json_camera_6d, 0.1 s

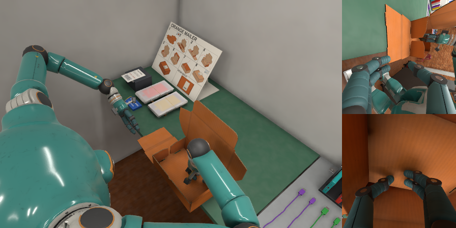R 115 251 915, 13 60 79, -80 -41 44, 20, tips 0 -19 145, 12 18 146, -12 18 147. L -158 65 1050, 58 81 -4, 29 -25 -92, 38, tips 0 28 146, 12 -26 147, -12 -27 147. Base. Camera 840, 2 -71 -70
{"right": {"position": [0.115, 0.251, 0.915], "rotation": [-0.589, 0.688, -0.423, -0.798, -0.415, 0.437], "gripper": 0.020, "thumb": [0.000, -0.019, 0.145], "index": [0.012, 0.018, 0.146], "middle": [-0.012, 0.018, 0.147]}, "left": {"position": [-0.158, 0.065, 1.050], "rotation": [0.762, -0.524, 0.379, 0.285, -0.254, -0.924], "gripper": 0.038, "thumb": [0.000, 0.028, 0.146], "index": [0.012, -0.026, 0.147], "middle": [-0.012, -0.027, 0.147]}, "base": [0.000, 0.000, 0.000]}

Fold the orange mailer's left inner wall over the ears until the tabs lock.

{"right": {"position": [0.116, 0.260, 0.924], "rotation": [-0.591, 0.687, -0.423, -0.795, -0.409, 0.447], "gripper": 0.033, "thumb": [0.000, -0.019, 0.146], "index": [0.012, 0.044, 0.152], "middle": [-0.012, 0.018, 0.147]}, "left": {"position": [-0.162, 0.092, 1.072], "rotation": [0.785, -0.534, 0.313, 0.221, -0.229, -0.948], "gripper": 0.026, "thumb": [0.000, 0.024, 0.145], "index": [0.012, -0.020, 0.146], "middle": [-0.012, -0.021, 0.146]}, "base": [0.000, 0.000, 0.000]}
